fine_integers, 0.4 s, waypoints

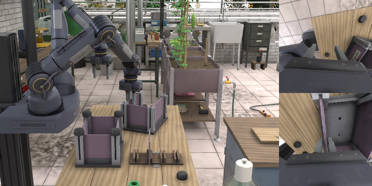R 440 60 109, 0 0 -100, 93 -37 0, 18. L 272 241 206, 0 0 -100, 97 -26 0, 66. Base. Camera 486 -1600 673, 0 96 -29, 100 0 0
44047,6048,10932,25948,17698,-42,1824,27164,24097,20635,-24922,-19086,-27,6568,0,0,0

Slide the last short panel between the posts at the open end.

44076,5994,12797,25955,17710,-25,2039,27169,24124,20642,-24916,-19081,-42,6568,53,-36,6
